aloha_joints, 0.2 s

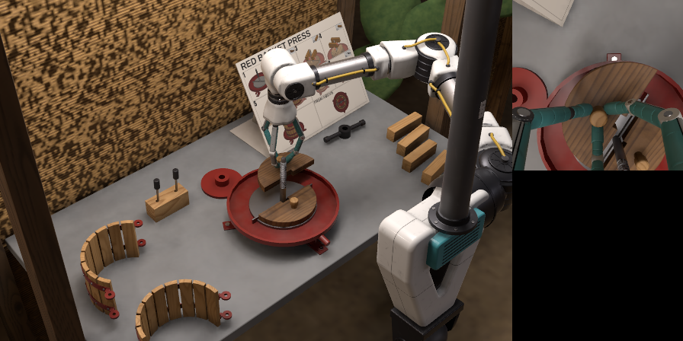R joints 103 34 -96 104 97 -88 -111, 592 -97 130, -1 -1 -100, -100 0 1, 17, tips 0 -14 198, 13 8 198, -13 7 198. Torso joints 313. Base. Camera -540 884 1422, 59 -47 -66, -63 -78 -1
[1.801, 0.588, -1.672, 1.812, 1.700, -1.542, -1.932, 0.09, 0.000, -0.014, 0.198, 0.013, 0.008, 0.198, -0.013, 0.007, 0.198, 0.313, 0.000, 0.000, 0.000]

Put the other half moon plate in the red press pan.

[1.794, 0.515, -1.656, 1.824, 1.700, -1.535, -1.846, 0.01, 0.000, -0.003, 0.194, -0.001, -0.001, 0.192, 0.002, -0.001, 0.192, 0.313, 0.000, 0.000, 0.000]
